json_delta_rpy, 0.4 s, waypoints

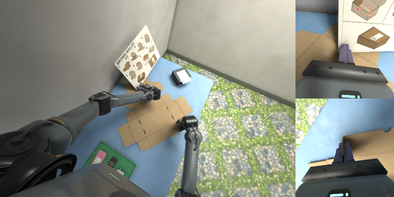R 412 -125 824, 0 -1 -100, -83 55 0, 7. L 532 297 833, 15 79 -59, 98 -18 0, 0. Base. Camera 209 27 1662, 32 18 -93, 49 -87 0

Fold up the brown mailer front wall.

{"right": {"position": {"x": -1.2, "y": -0.6, "z": -2.2}, "rotation": {"roll": 0.3, "pitch": -0.3, "yaw": 0.0}, "grip": 0.00}, "left": {"position": {"x": -1.0, "y": 15.8, "z": -5.1}, "rotation": {"roll": 0.0, "pitch": 0.1, "yaw": 0.1}}}
